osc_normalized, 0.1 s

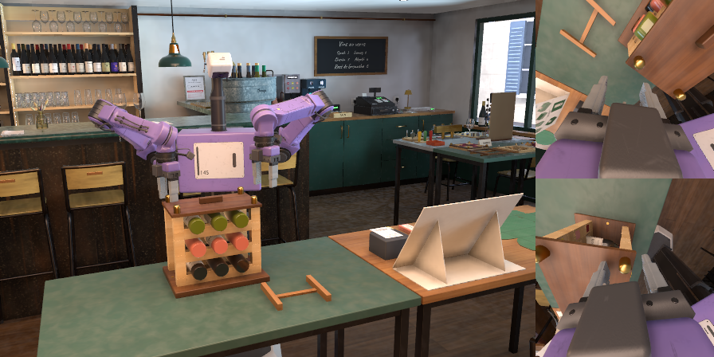R 456 -158 1084, 0 0 -100, -78 -62 0, 60. L 500 170 1135, -1 0 -100, -71 -71 0, 60. Base. Camera 2091 111 1507, -97 4 -22, 5 100 -2

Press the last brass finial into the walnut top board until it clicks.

[0.001, -0.014, 0.061, 0.000, 0.000, 0.000, -0.27, 0.000, 0.000, 0.000, 0.000, 0.000, 0.000, -0.27, 0.000, 0.000, 0.000]
